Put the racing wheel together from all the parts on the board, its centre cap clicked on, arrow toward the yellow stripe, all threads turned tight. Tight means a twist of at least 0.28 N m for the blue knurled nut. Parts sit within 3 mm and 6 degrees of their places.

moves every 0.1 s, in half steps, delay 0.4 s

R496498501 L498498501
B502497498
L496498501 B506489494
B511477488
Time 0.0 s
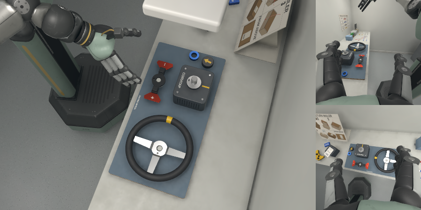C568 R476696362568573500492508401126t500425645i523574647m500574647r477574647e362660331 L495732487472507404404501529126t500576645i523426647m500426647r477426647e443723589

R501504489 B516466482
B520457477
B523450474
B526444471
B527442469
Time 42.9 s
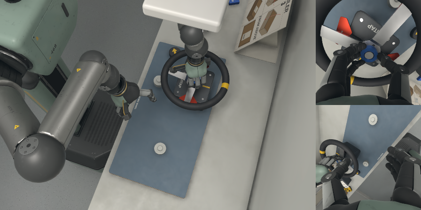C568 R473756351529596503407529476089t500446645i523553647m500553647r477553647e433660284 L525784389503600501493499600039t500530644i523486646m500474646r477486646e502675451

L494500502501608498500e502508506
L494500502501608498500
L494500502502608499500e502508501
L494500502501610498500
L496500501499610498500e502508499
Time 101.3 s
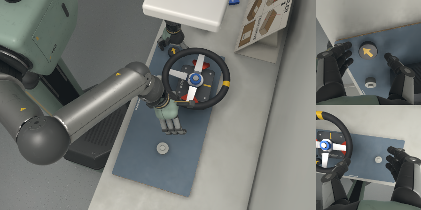C568 R507756340535594499492501400089t500446645i523553647m500552647r477553647e436654291 L505811439500600500584499446078t500548645i523455647m500453647r477455646e493697499

Lt500490500i500511500m500512500r500510500
Lt500489500i500505500m500506500r500505500
Lt500499500i500500499m500502499r500499500
Lt500491498i500503499m500508498r500503499
Lt500481495i500508498m500515496r500509497
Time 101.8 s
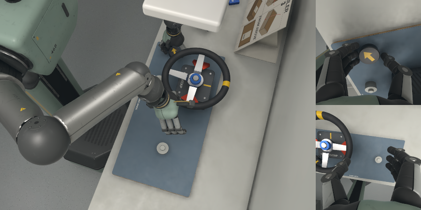C568 R507756340535594499492501400089t500446645i523553647m500552647r477553647e436654291 L505814439500600500584500446052t500539645i523472647m500469647r477472647e493698498

Lt500474492i500511497m500518495r500513496
Lm500519495
L498496501t500474492i500510497m500521494r500513496
L496484501500506500500
L495468504500516500500
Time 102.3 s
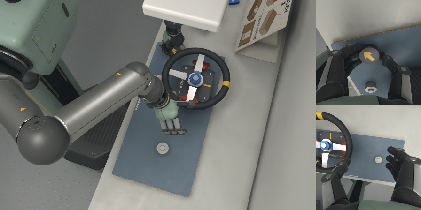C568 R507756340535594499492501400089t500446645i523553647m500552647r477553647e436654291 L505814439500600500584500446048t500536645i523479646m500470647r477477646e493698498

L492442510502534499500
L492420515502550499500e487450520
L492406510500560500500
L495400504500566500500
L503402487502568499500
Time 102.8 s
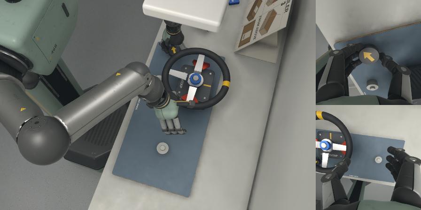C568 R507756340535594499492501400089t500446645i523553647m500552647r477553647e436654291 L505811439500600500581500442047t500534645i523480646m500470647r477478646e493697500

L512408468502568499500
L522426444502568499500e524452450
L531444425502568499500e534456428
L538458413502568499500e538462413
L538470411502566499500e537474407
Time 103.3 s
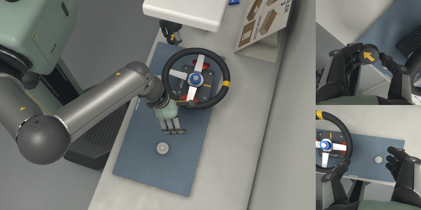C568 R506756340535594499492501400089t500446645i523553647m500552647r477553647e437654291 L504786440500600499538499407047t500534645i523480646m500470647r477478646e488683505

L537478409500566500500e532478404
L538486406500568500500e527482401
L541492408499568498500e520486401
L539498408499568498500
L535510418499564498500
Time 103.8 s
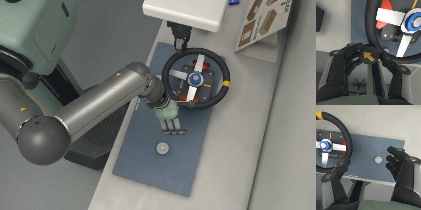C568 R507756340535594499492501400089t500446645i523553647m500552647r477553647e436654291 L513772421500600501475501403047t500534645i523480646m500470647r477478646e496673487

L529526432499558498500
L516532460499542498500
L504530484500524500500
L498518501498510501500
hold
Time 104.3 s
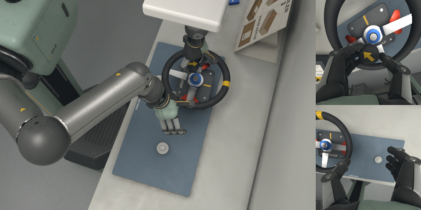C568 R507756340535594499492501400089t500446645i523553647m500552647r477553647e436654291 L524771396500600500423500436047t500534645i523480646m500470647r477478646e501669460

hold
hold
hold
hold
L499498502
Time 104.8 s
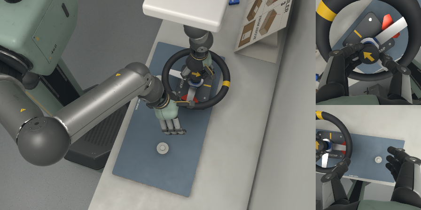C568 R507756340535594499492501400089t500446645i523553647m500552647r477553647e436654291 L526777390499600500411499455047t500534645i523480646m500470647r477478646e502672453

hold
hold
hold
L499502498504500499500
L499506496
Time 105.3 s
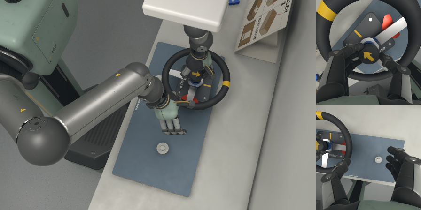C568 R507756340535594499492502400089t500446645i523553647m500552647r477553647e436654291 L526777390500600500411500454047t500534645i523480646m500470647r477478646e502672454

L497510497504500499500
L498512499
L498512501
L499514502
L499516502
L499516502
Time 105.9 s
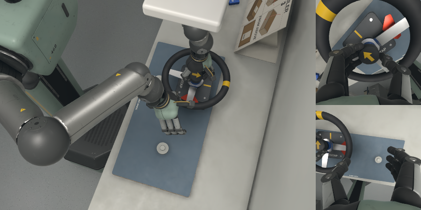C568 R507756340535594499492502400089t500446645i523553647m500552647r477553647e436654291 L526779390500600502411501454047t500534645i523480646m500470647r477478646e502673451

L498516501
L496516501
L497522503
L497526503
L497530503i500510497m500519495
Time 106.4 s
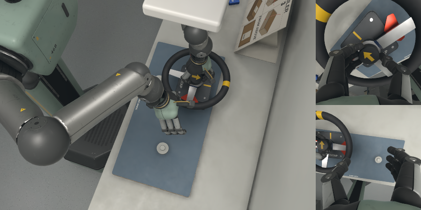C568 R507756340535594499492502400089t500446645i523553647m500552647r477553647e436654291 L527783390500600502411501454047t500534645i523480646m500470647r477478646e502676450

L497530503
L497530503
L497528503
L497520503
L495510504
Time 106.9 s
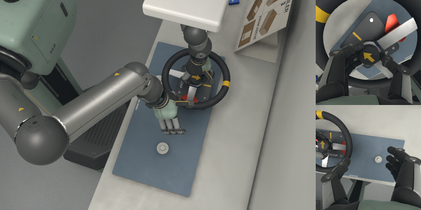C568 R506756340535594499492502400089t500446645i523553647m500552647r477553647e437654291 L527784390501600502411502454047t500535644i523481645m500470647r477479645e503677449

L495502504
L494496502
L494492502
L496492501
L496492501
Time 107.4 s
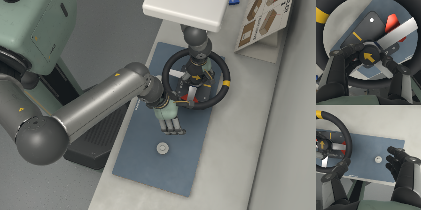C568 R506756340535594499492502400089t500446645i523553647m500552647r477553647e437654291 L527784390501600503411502454047t500535644i523481645m500471646r477479645e502677449

hold
L496492501498500501500
hold
Lt500480495i500508498m500514497r500510498
L496494501t500493499i500503499m500505499r500503499
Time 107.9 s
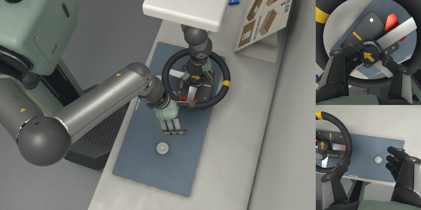C568 R507756340535594499492502400089t500446645i523553647m500552647r477553647e436654291 L527784390501600503411502454047t500535644i523481645m500470647r477478646e502676450

L496496501t500501500i500499500m500499500r500499500
hold
L497492503i500499500
L497482503499496498500t500501500m500500499r500499500
L493468506499492496500t500503500i500498500m500498500r500497500
L482452526495484491500t500507500i500491500m500494500r500491500
L472440547492476486500t500510500i500484500m500491500r500484500
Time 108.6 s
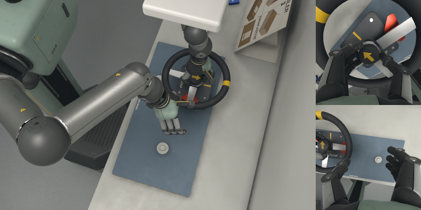C568 R507756340535594499492502400089t500446645i523553647m500552647r477553647e436654291 L527783390501600502411502454051t500537645i523479646m500468647r477476646e502676450

L463440570489472484500t500511501i500480501m500489500r500483501
L456444583489470484500t500512500i500482500m500489499r500484500
L452448588489468484500t500512500i500485500m500488500r500486500e466474609
L451450586488468485500t500513500i500487500m500488500r500488500e457476607
L453456579488472485500i500490500m500491500r500491500e455490602
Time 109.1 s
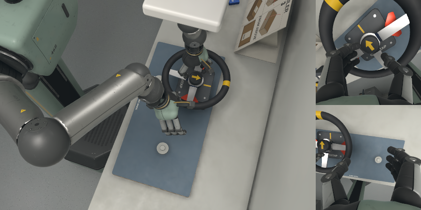C568 R507756340535594499492502400089t500446645i523553647m500552647r477553647e436654291 L524773395507600499417506444061t500542645i523470646m500463647r477468646e501670461

L458462572488476487500t500505500
L469472554492482492500t500501500r500497500
L480484534497488497500t500499500
L492494515t500498500
L496496501500500500500
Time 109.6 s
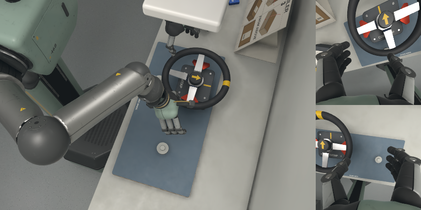C568 R507756340535594499492502400089t500446645i523553647m500552647r477553647e436654291 L512760418524597492438509422095t500559645i523447647m500446647r477447647e491664492

hold
L498498499
hold
hold
hold
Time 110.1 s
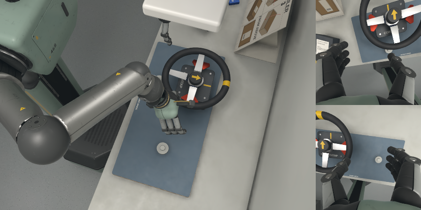C568 R507756340535594499492501400089t500446645i523553647m500552647r477553647e437654291 L508756426529595490446508416096t500558645i523444647m500444647r477444647e485665502

hold
hold
hold
hold
hold
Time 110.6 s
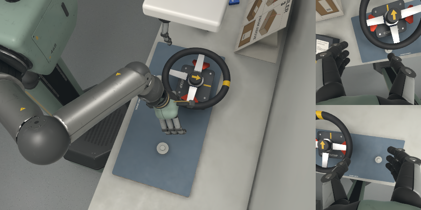C568 R507756340535594499492501400089t500446645i523553647m500552647r477553647e436654291 L508756426529595490446508416096t500558645i523444647m500444647r477444647e485665502

hold
hold
hold
hold
hold
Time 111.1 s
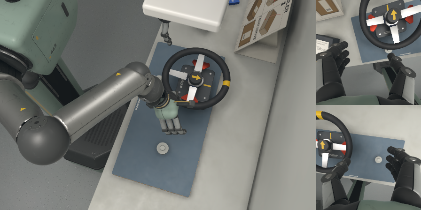C568 R507756340535594499492501400089t500446645i523553647m500552647r477553647e436654291 L508756426529595490446508416096t500558645i523444647m500444647r477444647e485665502

done
